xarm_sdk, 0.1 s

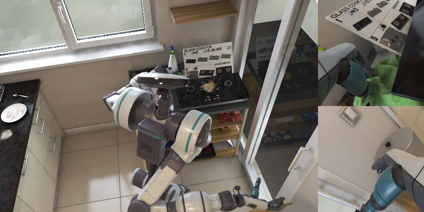R 83 -616 250, 95 -27 -17, -29 -95 -12, 119, tips 21 -14 152, 30 130 154, 6 130 155. L 829 371 54, 35 7 -93, -92 21 -33, 4, tips 21 -42 154, 33 -65 155, 6 -69 155. Base. Camera -701 -526 1660, 54 39 -74, 51 -86 -8
right.set_servo_cartesian([83.2, -615.6, 250.0, -145.4, -77.9, -51.0])
right.set_gripper_position(850)
right.move_thumb(21.3, -13.6, 151.9)
right.move_index(29.9, 129.6, 153.6)
right.move_middle(5.8, 130.3, 154.5)
left.set_servo_cartesian([829.0, 371.2, 54.2, -160.3, 8.1, -99.8])
left.set_gripper_position(30)
left.move_thumb(21.3, -42.3, 153.9)
left.move_index(32.8, -65.2, 155.5)
left.move_middle(6.0, -68.7, 155.2)
base.move(0.0, 0.0, 0.0)

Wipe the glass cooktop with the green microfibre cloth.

right.set_servo_cartesian([82.6, -615.9, 249.5, -145.4, -77.8, -51.0])
right.move_thumb(21.3, -13.4, 152.0)
right.move_index(30.0, 129.5, 153.6)
right.move_middle(5.7, 130.2, 154.5)
left.set_servo_cartesian([822.9, 351.3, 102.2, -160.2, 7.0, -98.3])
left.set_gripper_position(0)
left.move_thumb(24.5, -74.2, 142.0)
left.move_index(29.0, -45.2, 146.7)
left.move_middle(6.5, -58.3, 149.9)
base.move(-0.1, 0.0, 0.0)
